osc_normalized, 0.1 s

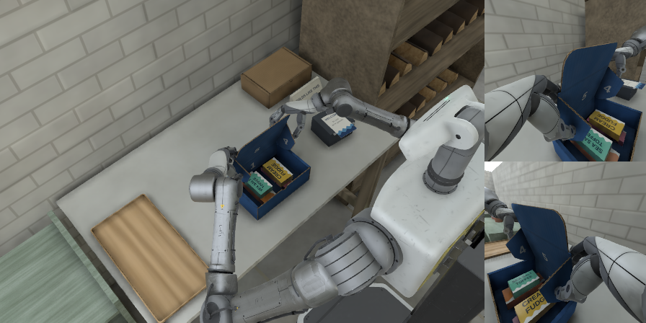R 595 -100 971, -5 56 -83, 86 44 25, 45, tips 13 20 134, 25 82 136, 6 81 136, -11 82 131. L 598 98 972, -7 -56 -83, -84 48 -25, 46, tips 13 -20 134, 25 -82 135, 6 -81 135, -11 -82 131. Base. Camera -86 624 2173, 46 -37 -81, -67 -74 -4

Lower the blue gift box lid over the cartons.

[-0.041, -0.006, -0.048, 0.009, -0.057, -0.007, 0.15, 0.000, 0.000, 0.000, 0.000, 0.000, 0.000, 0.000, 0.000, 0.000, 0.000, 0.000, 0.000, -0.033, 0.003, -0.049, -0.006, -0.064, 0.004, 0.15, 0.000, 0.000, 0.000, 0.000, 0.000, 0.000, 0.000, 0.000, 0.000, 0.000, 0.000, 0.000, 0.000, 0.000, 0.000]
